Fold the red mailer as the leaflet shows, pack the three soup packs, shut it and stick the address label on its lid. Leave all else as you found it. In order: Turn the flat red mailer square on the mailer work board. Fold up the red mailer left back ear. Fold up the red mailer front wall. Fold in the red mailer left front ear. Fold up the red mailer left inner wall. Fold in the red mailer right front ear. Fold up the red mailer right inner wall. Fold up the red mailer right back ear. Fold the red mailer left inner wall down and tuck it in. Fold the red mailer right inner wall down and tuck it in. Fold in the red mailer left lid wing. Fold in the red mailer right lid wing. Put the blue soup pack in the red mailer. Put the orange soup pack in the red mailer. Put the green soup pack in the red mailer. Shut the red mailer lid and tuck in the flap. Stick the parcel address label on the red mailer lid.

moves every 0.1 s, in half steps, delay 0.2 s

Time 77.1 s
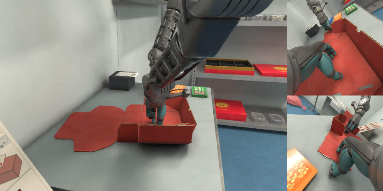C521 R519597493500599489497489401028t516518606i516577607m506544574r490540566e544470546 L513592421501600500508500400069t516497624i524410625m506417624r490460565e529488329

R500500500
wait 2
R502500494
R502502486498498500500
R502502482
R500502484
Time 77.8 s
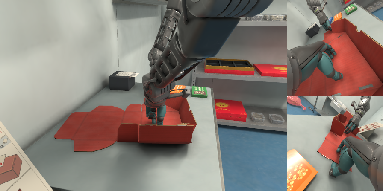C521 R519597492500599489497489401028t516517606i516577607m506544574r490540566e544470546 L513592421501600500508500400069t516497624i524410625m506417624r490460565e529488329

R500502488
hold
hold
R500494494
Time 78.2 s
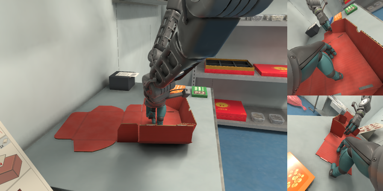C521 R519597490500599489498489401029t516517607i516577607m506544574r490540566e544471546 L513592421501600500508500400069t516497624i524410625m506418624r490460565e529488329

R502488494
R502492502
R502500510t500502499
R500508510
R500510506
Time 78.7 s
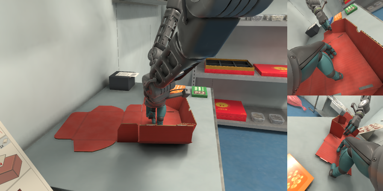C521 R519595490500599489498489401029t516516607i516577607m506544574r490540566e544470547 L513592421501600500508500400069t516497624i524410625m506418624r490460565e529488329

R500508498
R500504494t500499500
R500502492
R500502492
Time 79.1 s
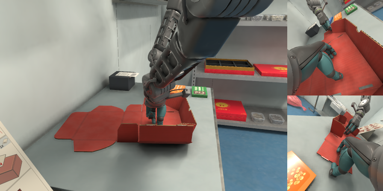C521 R519597491500599488498488401027t516518606i516577607m506544574r490540566e544471546 L513592421501600500508500400069t516497624i524410625m506417624r490460565e529488329

R500498494
R500494496
R500490496
R500484496t500501500
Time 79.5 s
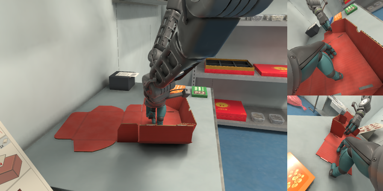C521 R519597490500599489498489401029t516516607i516577607m506544574r490540566e544471546 L513592421501600500508500400069t516497624i524410625m506417624r490460565e529488329

R500478492
R500472488t500502499
R502464482
R502460472
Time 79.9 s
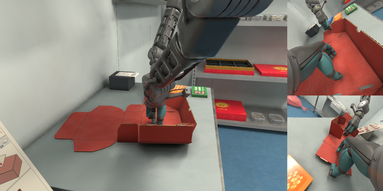C521 R519594490500599489498489401030t517516607i516577607m506544574r490540566e543469548 L513592421501600500508500400069t516497624i524410625m506418624r490460565e529488329

R502460460t499503498
R500462452
R500470446t499503499
R500482450t499503499
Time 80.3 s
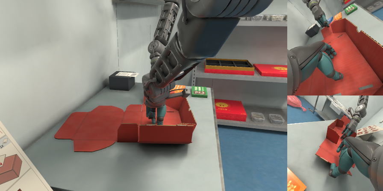C521 R519586486500599489498489401029t517516607i516577607m506544574r490540566e541464553 L513592421501600500508500400069t516498624i524410625m506418624r490460565e529488329

R500502482
R500522524
R500532550
R502538558
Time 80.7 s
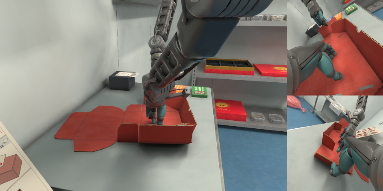C521 R519582479500599489498489401027t516519606i516577607m506544574r490540566e538463555 L513592421501600501508500400069t516498624i524410625m506417624r490460565e529488329

R500548546
R500552528t500498500
R498534498t501498501
R500506476
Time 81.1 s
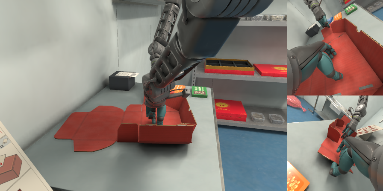C521 R520590490500599488498488401026t516519606i516577607m506544574r490540566e543466551 L513592421501600500508500400069t516497624i524410625m506417624r490460565e529488329

R500478472
R500462476 L502532490
R500460476e494478520
R500464468
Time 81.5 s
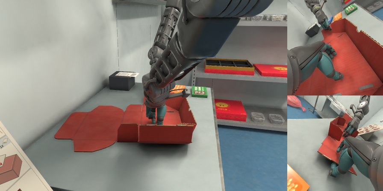C521 R519592486500599488498488401028t516517607i516577607m506544574r490540566e542469549 L513592421501600500508500400069t516497624i524410625m506417624r490460565e529488329

R500470462
R498478462t499500499
R500486464
R500492472
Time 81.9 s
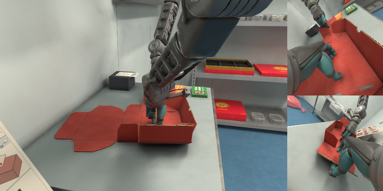C521 R519585480500599489498489401028t517517607i516577607m506544574r490540566e540465553 L513592421501600500508500400069t516498624i525410625m506417624r490460565e529488329

R500496484
hold
hold
hold
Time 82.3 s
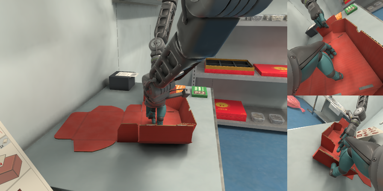C521 R519583474500599489498489401028t516517606i516577607m506544574r490540566e537466553 L513592421501600500508500400069t516498624i525410625m506417624r490460565e529488329

R498502502i501495500
R498502504
R498502506502500500500i500495500
R498500506i500495500
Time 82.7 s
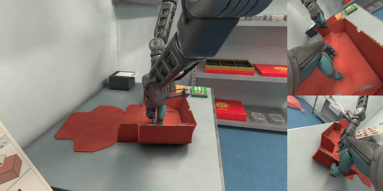C521 R519583474500599489498489401027t516517606i517574607m506544574r490540566e537466553 L513592421501600500508500400069t516498624i525410625m506417624r490460565e529488329

R496500506502500500500i500495500
R498500506502500500500i501495500
R498500506i501495500
R498500506502500500500i500495500
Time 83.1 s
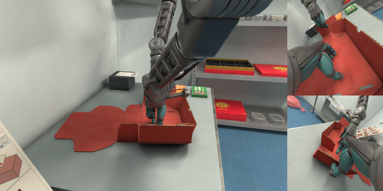C521 R519583475500599490498490401024t516517606i517568607m506544574r490540566e536465553 L513592421501600500508500400069t516498624i525410625m506417624r490460565e529488329

R498500506i500495500
R498498506502500500500i500495500
R498498508i501495500
R496500508502500500500i501495500
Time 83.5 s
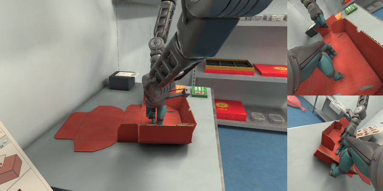C521 R519583476500600491498491400021t516517606i518563608m506544574r490540566e536465554 L513592421501600500508500400069t516497624i525410625m506417624r490460565e529488329

R498500508502500500500i501495500
R498500506502500500500i500495500
R500500504502500500500i500495500
R500496500i500495500
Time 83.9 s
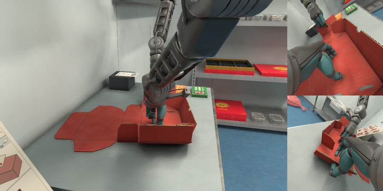C521 R518583477500600492498492400018t516517606i519557608m506544574r490540566e535464554 L513592421501600500508500400069t516498624i525410625m506417624r490460565e529488329

R500478492502500500500t501506499i501496497m500500499r500500499
R500460482t501514497i502491493m500500497r500500497
R500458476506500500500t502521494i504486488m500500497
R502464470510500500500t502519493i503486489m500500497r500500497
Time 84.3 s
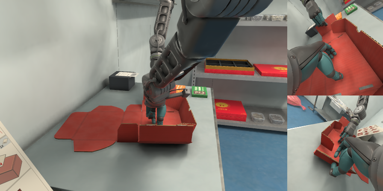C521 R518579476500600493498493400012t516520606i519551606m506544574r490540566e533463556 L513592421501600500508500400069t516498624i525410625m506417624r490460565e529488329

R502470464514500500500t502515494i502488493m500500497r500500497
R502472456518500500500t503520490i504484489m500500497
R500474450522500500500t503520488i504483487m500500497r500500497
R500480446520500500500i504482484m500500497
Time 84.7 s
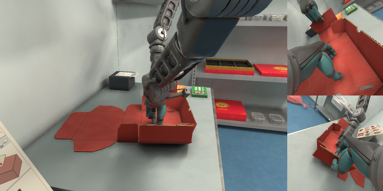C521 R518572470500600502498502400000t517531607i520546605m506544569r490540561e541462554 L513592421501600500508500400069t516498624i525410625m506417624r490460565e529488329

R500488442516500500500t503519485i505481482m500500497r500501497e542540442
R498494440512500500500e534542438
R491494434508500502500m500500497r500501498e555538416
R486496440502498504500e601524371
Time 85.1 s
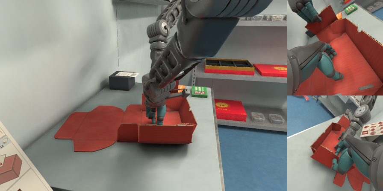C521 R518568459500599516498516401000t517533608i520547607m506544566r490541558e554469543 L513592421501600500508500400069t516498624i525411625m506417624r490460565e529488329

R492504470502498500500e627496337
R500508494502500498500t502518486m500501499r500501499e599482357
R500508496500500498500e551488404
R500508496498498498500e524496442
